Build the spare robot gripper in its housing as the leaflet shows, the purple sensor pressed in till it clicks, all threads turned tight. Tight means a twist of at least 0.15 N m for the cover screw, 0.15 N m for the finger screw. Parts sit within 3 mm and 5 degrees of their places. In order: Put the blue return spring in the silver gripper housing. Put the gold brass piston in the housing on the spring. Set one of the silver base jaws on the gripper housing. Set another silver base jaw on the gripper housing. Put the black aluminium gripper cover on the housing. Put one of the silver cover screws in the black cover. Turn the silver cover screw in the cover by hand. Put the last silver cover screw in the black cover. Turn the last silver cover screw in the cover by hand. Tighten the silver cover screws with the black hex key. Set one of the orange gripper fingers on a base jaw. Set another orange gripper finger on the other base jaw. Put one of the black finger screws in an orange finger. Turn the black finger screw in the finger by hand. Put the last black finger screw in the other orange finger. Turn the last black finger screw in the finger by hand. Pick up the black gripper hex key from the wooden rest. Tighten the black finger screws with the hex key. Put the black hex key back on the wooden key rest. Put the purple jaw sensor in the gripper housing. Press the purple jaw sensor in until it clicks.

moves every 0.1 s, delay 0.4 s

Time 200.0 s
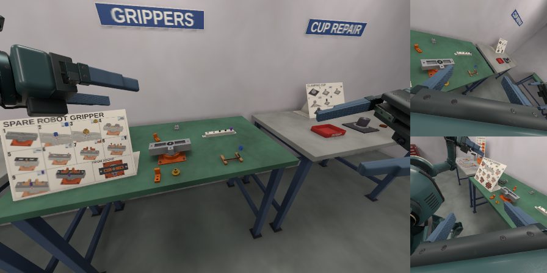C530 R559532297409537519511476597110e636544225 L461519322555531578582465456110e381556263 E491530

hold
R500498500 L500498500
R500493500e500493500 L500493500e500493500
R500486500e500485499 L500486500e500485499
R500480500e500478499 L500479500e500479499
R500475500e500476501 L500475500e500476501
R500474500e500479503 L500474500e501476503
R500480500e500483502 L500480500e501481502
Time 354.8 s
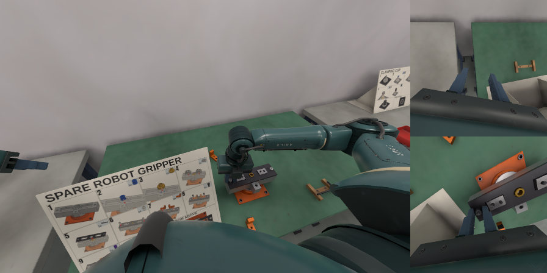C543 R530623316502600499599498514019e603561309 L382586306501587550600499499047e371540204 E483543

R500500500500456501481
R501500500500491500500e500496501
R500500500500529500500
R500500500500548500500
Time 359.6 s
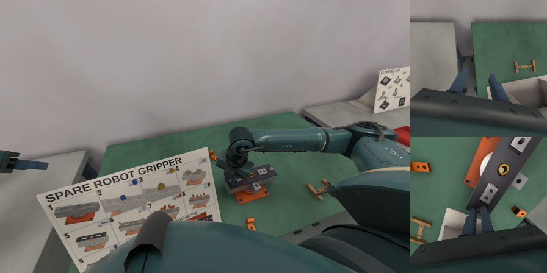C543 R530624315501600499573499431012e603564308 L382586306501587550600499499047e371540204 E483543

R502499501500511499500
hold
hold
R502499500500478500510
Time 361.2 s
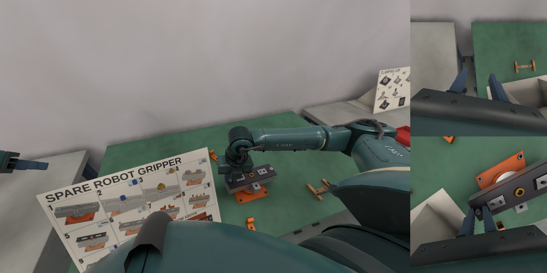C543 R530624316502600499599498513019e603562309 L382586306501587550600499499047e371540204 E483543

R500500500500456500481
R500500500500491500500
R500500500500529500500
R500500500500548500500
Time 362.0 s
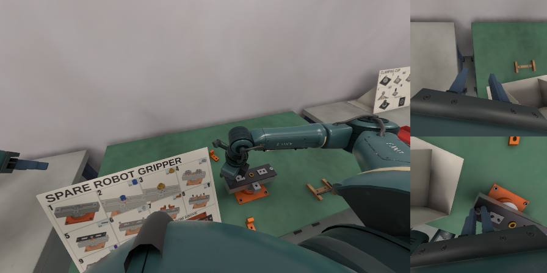C543 R530624316502600499572500570012e603560309 L382586306501587550600499499047e371540204 E483543

R501500501500551499500
R501499501501551499500e500503499
R501499501501551499500
R501499501500551499500
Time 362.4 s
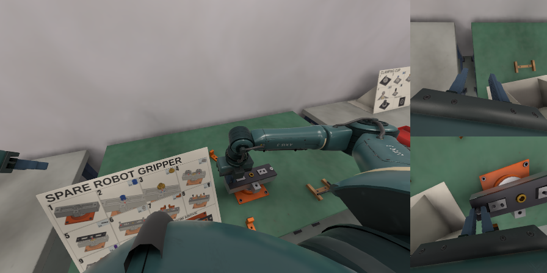C543 R530624316501600499600499500012e603562309 L382586306501587550600499499047e371540204 E483543

R501499501500552499500
R501499501500552499500e500503499
R501499501500548499500
R502499501500530500500
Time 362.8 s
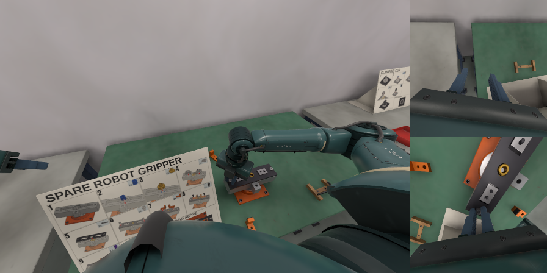C543 R530624316501600499573498432012e603564308 L382586306501587550600499499047e371540204 E483543

hold
hold
R502499500500500499500
hold
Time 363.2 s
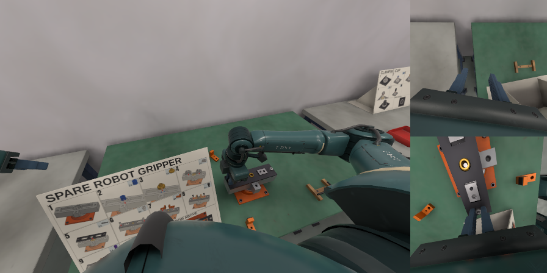C543 R530624316501600499518499402012e603566307 L382586306501587550600499499047e371540204 E483543

hold
R502499500500478499510
R502499500501457499507
R501499500500449500500
R500500500500449500500
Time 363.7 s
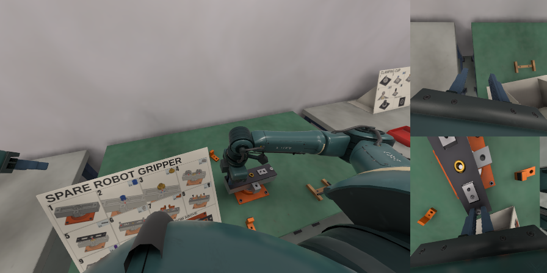C543 R530624316501600499516499401012e603566307 L382586306501587550600499499047e371540204 E483543

R500500500500449500500e500492503
R500500500500448500500
R500500500500449500500
R500501500500449500500
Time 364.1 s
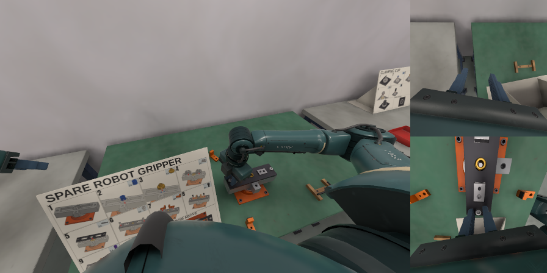C543 R530624316501600499568498427019e603564308 L382586306501587550600499499047e371540204 E483543

R500500500500449501500
R500500500500449501500
R500500500500449500500
R500500500500449500500e497492504
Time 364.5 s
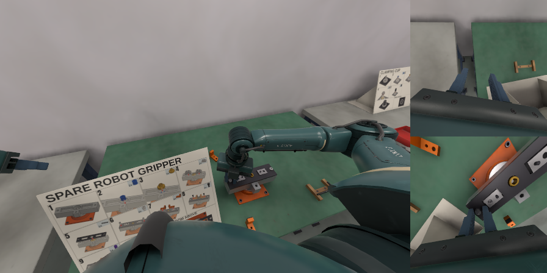C543 R531624316502600499600498494019e603562309 L382586306501587550600499499047e371540204 E483543

R500500500500449500500
R500499500500456500481
R500499500500492500500
R500500500500530500500
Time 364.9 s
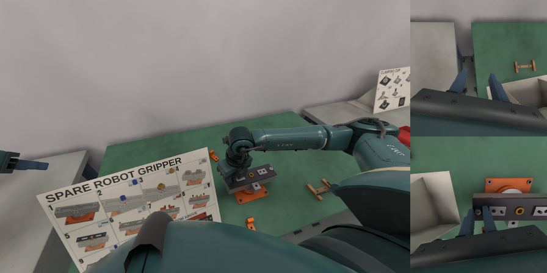C543 R530624316502600499576499565019e603560310 L382586306501587550600499499047e371540204 E483543

R500501500500549500500
R500501501500553500500
R500500501500553500500e500503499
R500500501500553500500
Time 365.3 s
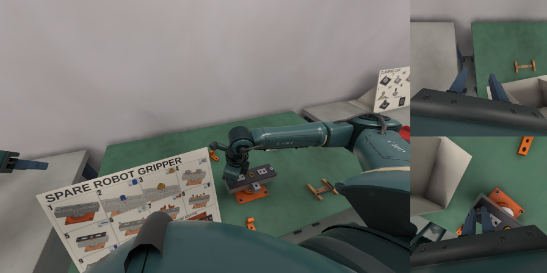C543 R530623316502600499551500586011e603559310 L382586306501587550600499499047e371540204 E483543

R500500501500553500500
R501500501500552499500
R501500500500543499500
R501500500500533500500
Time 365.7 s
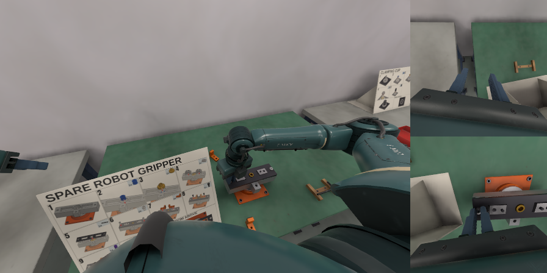C543 R530623316501600499597499526011e603561309 L382586306501587550600499499047e371540204 E483543

R501500500500528500500
R501500500500527499500e499499501
R500501499500527499500
R500501499500525500500
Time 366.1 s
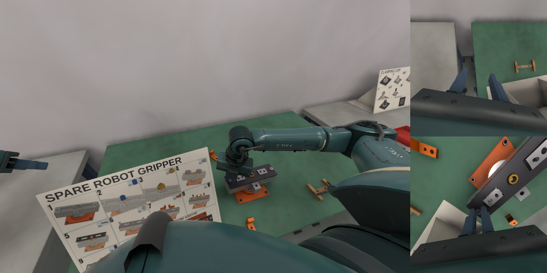C543 R530623316501600499591498459012e603563308 L382586306501587550600499499047e371540204 E483543

R500500500500515500500
hold
hold
R500500500500500500510
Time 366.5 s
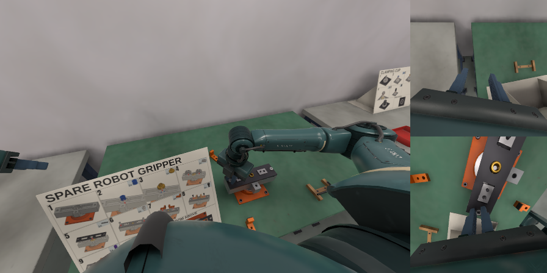C543 R530624316502600500568499426011e603564308 L382586306501587550600499499047e371540204 E483543

hold
hold
hold
hold
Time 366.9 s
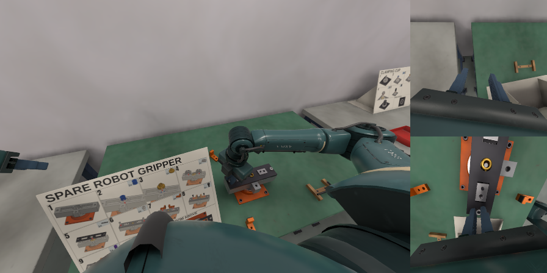C543 R530624316502600499561499421011e603564308 L382586306501587550600499499047e371540204 E483543

hold
R500496500
R501492500
R503487501500498500500
R505484503501495499500
R508485506502491498500
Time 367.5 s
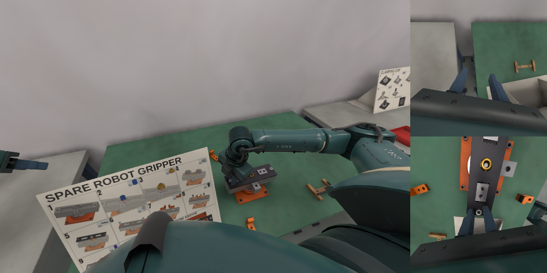C543 R530623316502600499561498421021e603564308 L382586306501587550600499499047e371540204 E483543

R511487508503488498500
R514490510503485498500
R517493511503483497500
R518494512504482497500
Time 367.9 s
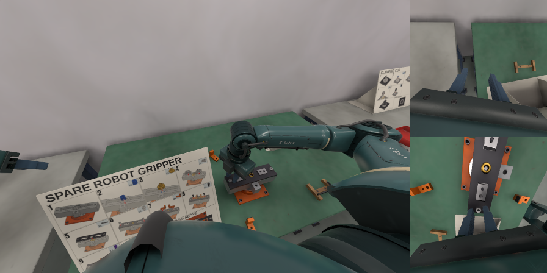C543 R532618316502600500564499423021e604562308 L382586306501587550600499499047e371540204 E483543

R517495512505482497500
R516495511505482498500
R516494511504481498500
R517494512504482498500
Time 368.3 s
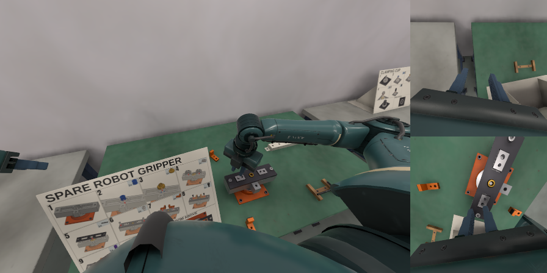C543 R538614321505600506581499441021e609557305 L382586306501587550600499499047e371540204 E483543

R517494513505482499500
R516494512505482499500
R516494511505482499500
R516495512505482499500
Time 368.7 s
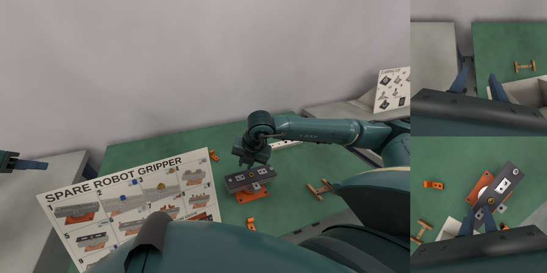C543 R546611326506599513594499466021e615554300 L382586306501587550600499499047e371540204 E483543

R516495512505482500500
R515494511505482500500
R515494511505482500500
R515494511505482501500
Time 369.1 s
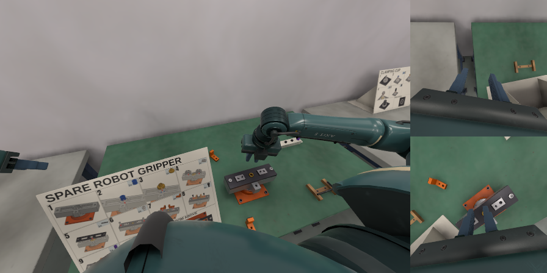C543 R553609331502598521600500492021e622550292 L382586306501587550600499499047e371540204 E483543

R515494511504482501500
R515494511504482501500
R515495511504481502500
R515495511504481502500
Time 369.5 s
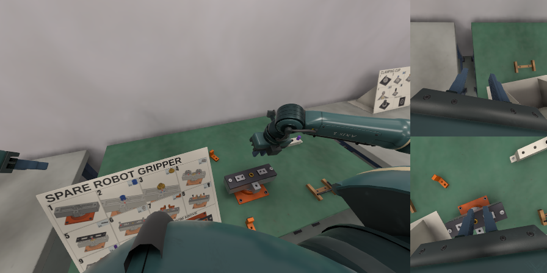C543 R558607335496596527599499516021e626547286 L382586306501587550600499499047e371540204 E483543

R515494511504482502500
R515494510504482502500
R515494510504482502500
R515494510504482503500
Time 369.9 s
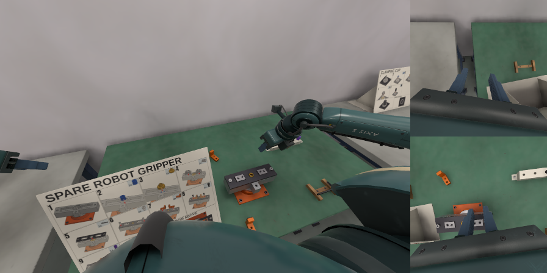C543 R566604340484594530589500545021e631542275 L382586306501587550600499499047e371540204 E483543

R515494510503482503500
R515495509503481503500
R514495509503482503500
R513495508503484503500
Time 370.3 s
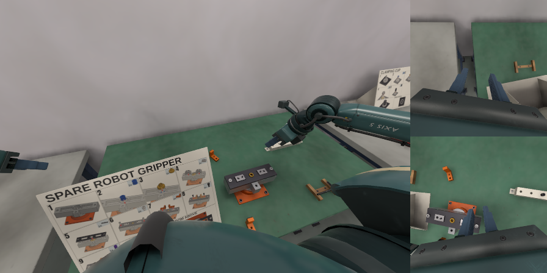C543 R572601345473591530574500567021e632540270 L382586306501587550600499499047e371540204 E483543

R511496507502486503500
R508497505501490502500
R505498503501493501500
hold
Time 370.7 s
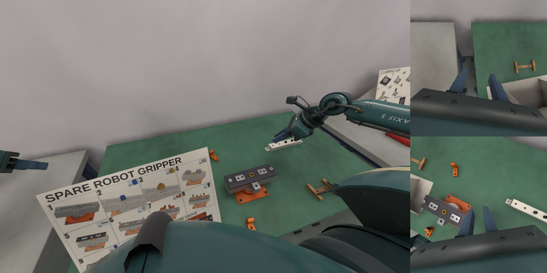C543 R578599348461589525553500584021e632539269 L382586306501587550600499499047e371540204 E483543

hold
hold
hold
hold
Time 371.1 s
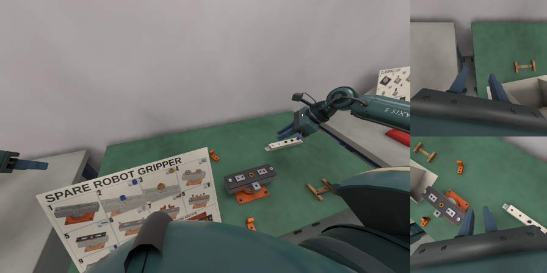C543 R581597350455587520541500591021e632540270 L382586306501587550600499499047e371540204 E483543

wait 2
R501501500499501500500
R506505498496506502500
R516511493490514504500e502501493
R528518488484523507500e503501487 Le500502500
R539523482479533510500e505500483
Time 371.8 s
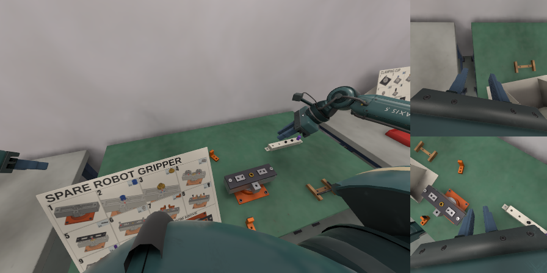C543 R581597350455587520542500591021e632540270 L382586306501587550600499499047e371540204 E483543

R547526476474541512500e505498479
R552530470471548514500e505499476
R556532464470552515500e504500474
R557531460470554515500e503501471
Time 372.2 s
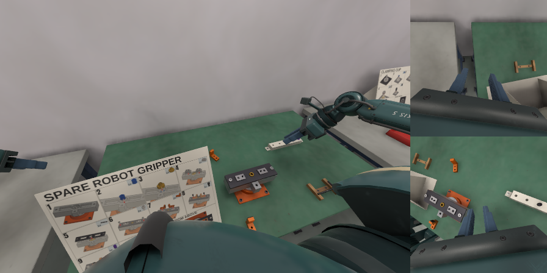C543 R592604345452586517568524570021e633539265 L382585306501587550600499499047e371539204 E483543

R554530457471553515500e502503471
R549527456473550514500e501503473
R543524458477545513500e500503475
R534520463482537511500e500504480
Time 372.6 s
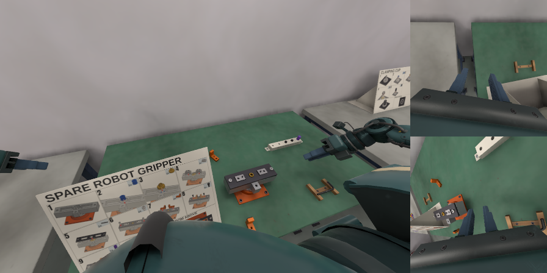C543 R615617330446582519582557489021e635539254 L382585306501587550600499499047e371539204 E483543

R525515471487528508500e499501485
R515509482491517505500e500500491
R507504492496508502500
R502501498499502500500
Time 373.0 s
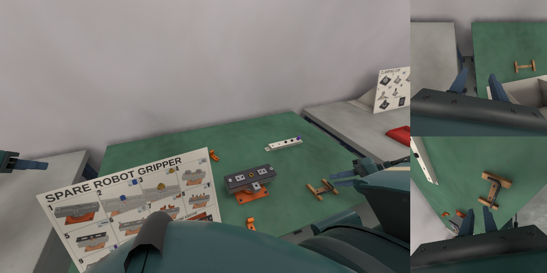C543 R632627314444578527544556430021e635541246 L382586306501587550600499499047e371539204 E483543

hold
hold
R498501501500499500497
R497502501500500500496
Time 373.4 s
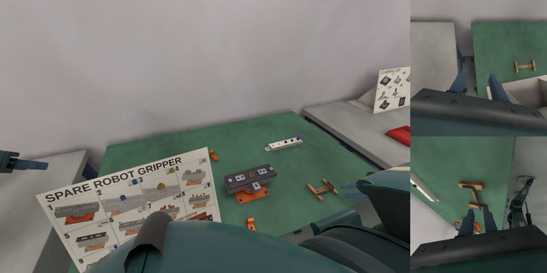C543 R638631307446578532523550417021e635542241 L382586306501587550600499499047e371539204 E483543

R495504502
R493506502
R491507503
R490508503
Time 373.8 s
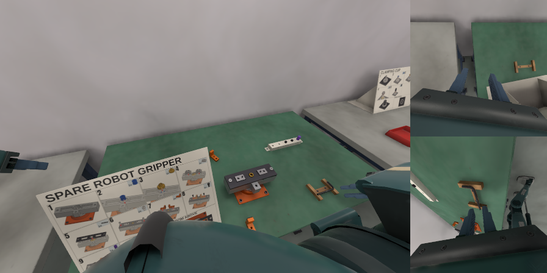C543 R637631307446578531524550417017e635542242 L382586306501587550600499500047e371539204 E483543

R490510504
R490511504
R491511505
R491512505
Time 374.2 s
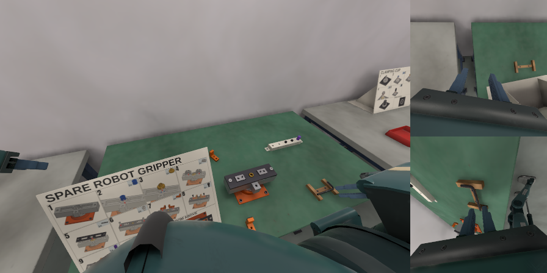C543 R633634308446578531524550417017e635543243 L382586306501587550600499500047e371539204 E483543

R492511504
R494508503
R496506503
R497504502
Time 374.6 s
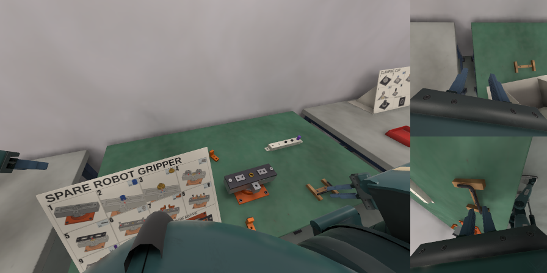C543 R629639311446578531524550417017e635544246 L382586306501587550600499499047e371539204 E483543

R499502501
hold
hold
R500500500500500500483
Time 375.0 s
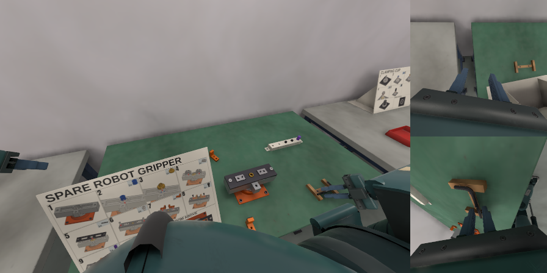C543 R627642312446578531524550417017e635545248 L382586306501587550600499499047e371539204 E483543

hold
hold
hold
hold
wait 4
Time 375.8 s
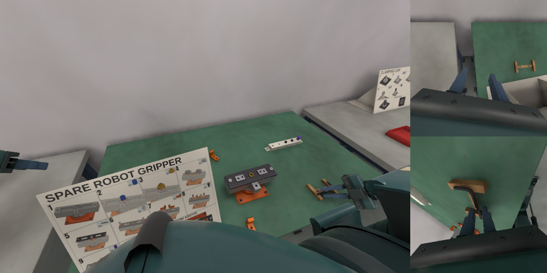C543 R627642312446578531524550417017e635545248 L382586306501587550600499499047e371539204 E483543

hold
R500496500
R499491500
R495485500498500500500
R489480500496501499500
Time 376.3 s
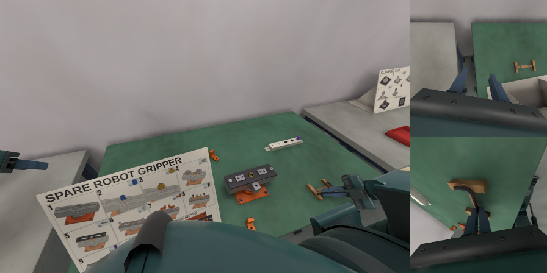C543 R627642312446578531524550417005e635545248 L382586306501587550600499499047e371539204 E483543

R481477501492502499500
R473475501489503498500
R466475501486504498500e498477500
R462476501484504497500e498480507
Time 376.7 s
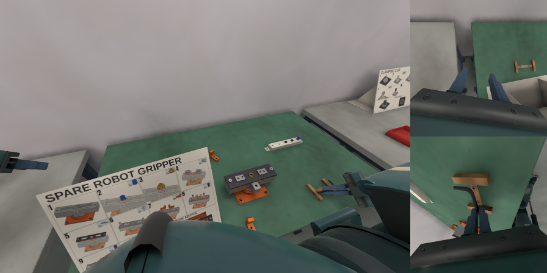C543 R626637312446579530524548416005e635543246 L382586306501587550600499500047e371539204 E483543

R460476501483504497500e498483512
R459476501483505497500e499489512
R460476501483505498500
R460477501483505498500
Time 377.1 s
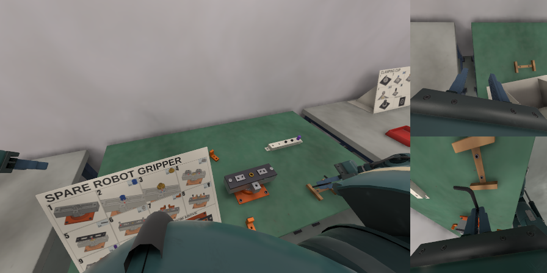C543 R612625312451586515520528406005e634531246 L382585306501587550600499500047e371539204 E483543

R458482501482505498500
R456486501482505498500
R454491501482504498500
R453495501482504499500
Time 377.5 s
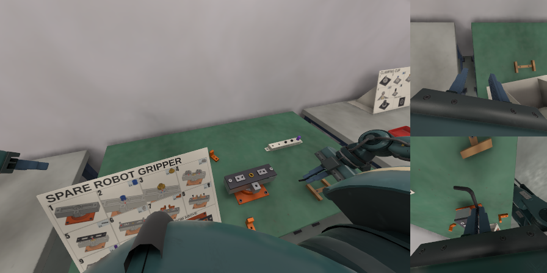C543 R595615313456590496515503401005e634529253 L382586306501587550600499500047e371539204 E483543

R453497502483505499500
R453498502483505499500
R452498501482505500500
R451498501482505500500
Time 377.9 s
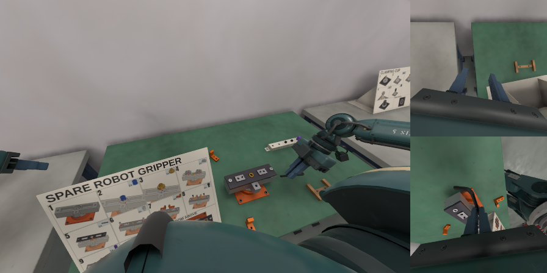C543 R578611313458588477509479403005e633534263 L382586306501587550600499500047e371539204 E483543

R451498502483504500500
R452497502483504501500
R452497502483505501500
R452498502483505501500
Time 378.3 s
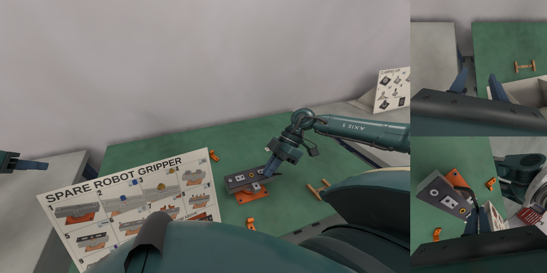C543 R554610314456578455502451413005e626550284 L382586306501587550600499500047e371539204 E483543

R452498502483504501500
R455499502483504501500e467517526
R463501502485504501500e472514519
R471503502488504501500
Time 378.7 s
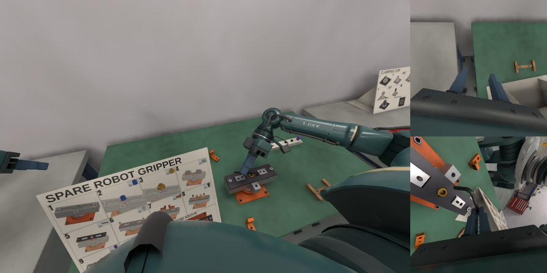C543 R534609315452564440497430428005e614562299 L382586306501587550600499500047e371539204 E483543

R482504500491503501500
R491504500495502501500
R497503500498501500500
R499501500
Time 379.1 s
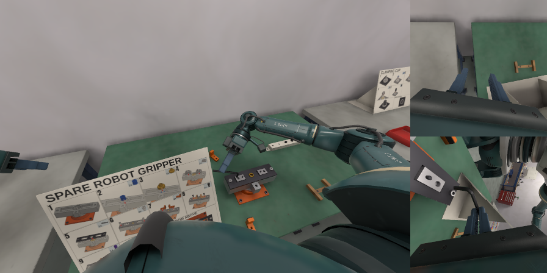C543 R517609317448549430495416446005e601568308 L382586306501587550600499500047e371539204 E483543

hold
hold
R500500501500499500500
R501500502499499500500
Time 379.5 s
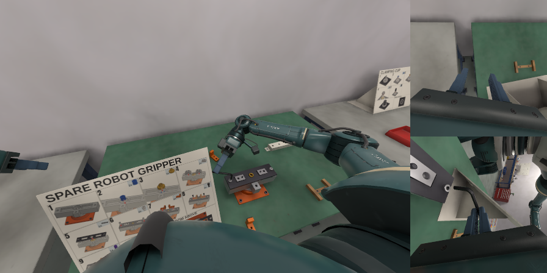C543 R515611317446545429494414450005e599570308 L382586306501587550600499499047e371539204 E483543

R501501502
R500501502499499500500
R500502501
R500503501
R501505501
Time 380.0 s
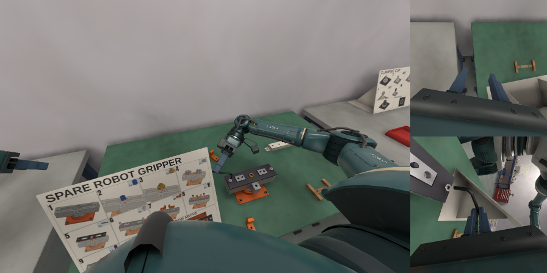C543 R515611317447544428494413451005e598570309 L382586306501587550600499499047e371539204 E483543

R500506500
R500506500
R500504500
R500502500
